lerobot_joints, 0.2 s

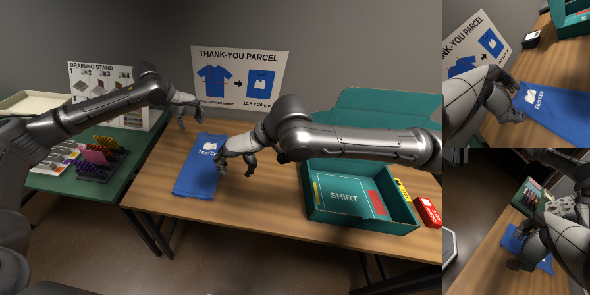R joints 71 45 -69 129 76 -56 10, 477 34 994, -1 0 -100, 4 100 0, 55, tips 13 15 134, 25 86 135, 7 86 135, -11 87 131. L joints 53 60 -47 106 73 -61 11, 685 230 990, -2 -2 -100, -74 68 0, 55, tips 13 -15 134, 25 -86 135, 7 -86 135, -12 -87 131. Torso joints 740. Base. Head 10 45. Camera 136 15 1441, 69 12 -71, 18 -98 0
{"right_j1.pos": 70.8, "right_j2.pos": 45.3, "right_j3.pos": -69.3, "right_j4.pos": 128.8, "right_j5.pos": 75.7, "right_j6.pos": -55.7, "right_j7.pos": 10.2, "right_grip.pos": 53, "right_thumb_x.pos": 12.8, "right_thumb_y.pos": 15.4, "right_thumb_z.pos": 133.9, "right_index_x.pos": 24.8, "right_index_y.pos": 86.2, "right_index_z.pos": 135.2, "right_middle_x.pos": 6.8, "right_middle_y.pos": 86.2, "right_middle_z.pos": 135.2, "right_ring_x.pos": -11.3, "right_ring_y.pos": 87.0, "right_ring_z.pos": 131.5, "left_j1.pos": 52.9, "left_j2.pos": 59.9, "left_j3.pos": -47.2, "left_j4.pos": 106.4, "left_j5.pos": 73.1, "left_j6.pos": -60.8, "left_j7.pos": 11.1, "left_grip.pos": 53, "left_thumb_x.pos": 12.8, "left_thumb_y.pos": -15.3, "left_thumb_z.pos": 134.3, "left_index_x.pos": 24.6, "left_index_y.pos": -86.0, "left_index_z.pos": 135.3, "left_middle_x.pos": 6.7, "left_middle_y.pos": -86.4, "left_middle_z.pos": 135.5, "left_ring_x.pos": -11.7, "left_ring_y.pos": -86.5, "left_ring_z.pos": 131.4, "t1.pos": 739.8, "forward.pos": 0.0, "left.pos": 0.0, "turn_left.pos": 0.0, "pan.pos": 10.1, "tilt.pos": 45.0}

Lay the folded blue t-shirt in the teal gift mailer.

{"right_j1.pos": 69.2, "right_j2.pos": 44.1, "right_j3.pos": -69.6, "right_j4.pos": 127.4, "right_j5.pos": 69.1, "right_j6.pos": -56.3, "right_j7.pos": 18.1, "right_grip.pos": 54, "right_thumb_x.pos": 13.1, "right_thumb_y.pos": 15.2, "right_thumb_z.pos": 133.9, "right_index_x.pos": 24.8, "right_index_y.pos": 87.2, "right_index_z.pos": 135.2, "right_middle_x.pos": 6.8, "right_middle_y.pos": 87.4, "right_middle_z.pos": 135.2, "right_ring_x.pos": -11.3, "right_ring_y.pos": 87.3, "right_ring_z.pos": 131.5, "left_j1.pos": 51.3, "left_j2.pos": 60.2, "left_j3.pos": -47.1, "left_j4.pos": 107.2, "left_j5.pos": 70.1, "left_j6.pos": -60.3, "left_j7.pos": 15.9, "left_grip.pos": 55, "left_thumb_x.pos": 13.0, "left_thumb_y.pos": -14.7, "left_thumb_z.pos": 134.3, "left_index_x.pos": 24.6, "left_index_y.pos": -87.7, "left_index_z.pos": 135.3, "left_middle_x.pos": 6.7, "left_middle_y.pos": -87.0, "left_middle_z.pos": 135.5, "left_ring_x.pos": -11.7, "left_ring_y.pos": -88.2, "left_ring_z.pos": 131.4, "t1.pos": 739.8, "forward.pos": 0.0, "left.pos": -0.1, "turn_left.pos": 0.0, "pan.pos": 10.1, "tilt.pos": 45.0}
